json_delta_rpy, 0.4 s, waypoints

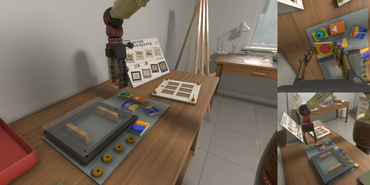R 760 -272 955, 0 0 -100, -83 55 0, 69. Base. Camera 490 336 1218, 24 -86 -44, -97 -26 -1

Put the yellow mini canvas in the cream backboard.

{"arm": {"position": {"x": -62.0, "y": -64.7, "z": 0.6}, "rotation": {"roll": 0.1, "pitch": 0.5, "yaw": -37.7}, "grip": 0.49}, "base": {"forward": -0.2, "left": 0.2, "turn_left": 0.0}}
